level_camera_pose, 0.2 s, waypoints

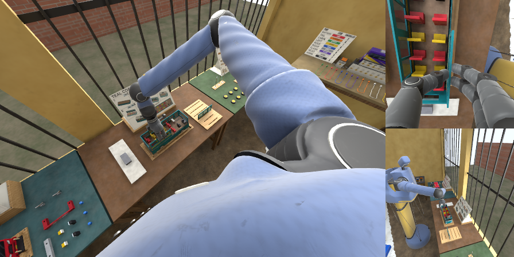R -218 749 427, 4 100 -4, 69 -5 -72, 0, tips 0 -11 176, 15 10 178, -15 10 178. Base. Head -27 57. Camera 916, 0 84 55, 100 0 0
R446687357504600496569495428000t500500500i500500500m500500500 B500500500 E500500

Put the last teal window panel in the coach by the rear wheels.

R443688356504600496569494428000t500510496i500493497m500492496 B500500499 E498499
